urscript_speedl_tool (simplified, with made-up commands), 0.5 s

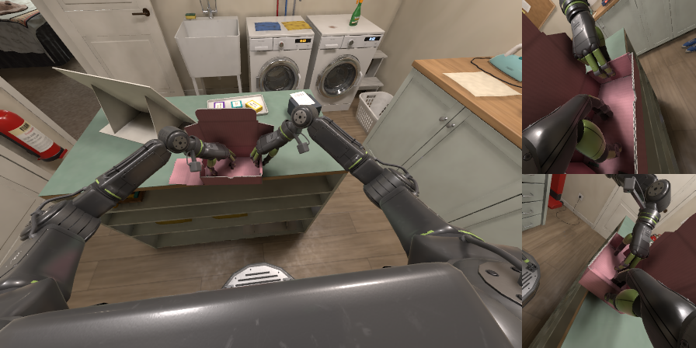R 21 514 413, -2 100 1, -100 -2 -7, 3, tips 18 60 120, 23 78 125, 6 78 124, -10 43 56, -22 42 51. L -145 537 402, 0 100 1, -86 1 -51, 51, tips 14 -15 125, 23 -80 126, 6 -81 126, -10 -40 66, -21 -39 60. Base. Head -6 55. Camera 1404, 0 82 58, 100 0 0

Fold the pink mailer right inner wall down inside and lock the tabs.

right: speedl(in_tool([0.001, -0.001, 0.021, 0.00, 0.00, 0.00]), a=5)
right: rq_move(255)
right: set_thumb([-0.001, -0.002, 0.002])
right: set_index([0.000, -0.002, 0.001])
right: set_middle([-0.001, -0.002, 0.002])
right: set_ring([0.000, 0.000, 0.000])
right: set_little([0.000, 0.000, 0.000])
left: speedl(in_tool([0.002, 0.000, -0.001, 0.00, 0.00, 0.00]), a=5)
left: rq_move(112)
left: set_thumb([0.002, 0.001, -0.001])
left: set_index([0.000, 0.000, 0.000])
left: set_middle([0.000, 0.002, 0.000])
left: set_ring([0.000, 0.000, 0.000])
left: set_little([0.000, 0.000, 0.000])
set_base([0.000, 0.000, 0.000])
set_head([0.00, 0.00])
